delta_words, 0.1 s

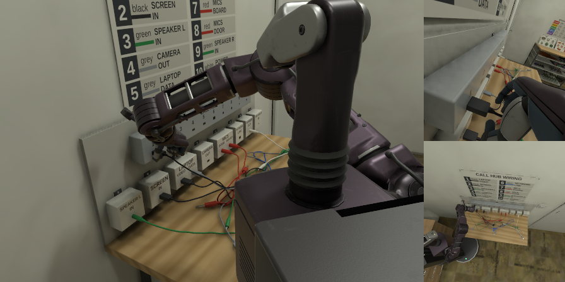R -138 358 745, -31 91 27, 62 -2 78, 18, tips 13 19 91, 14 61 91, 6 36 60, -8 35 52, -18 33 47. Base. Camera 1422, -2 40 92, 100 5 0

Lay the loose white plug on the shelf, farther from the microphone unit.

R right 37 up 14 near 23 tipaway 0t500500500i500500500m500500503r500500502l500500502 B500500500
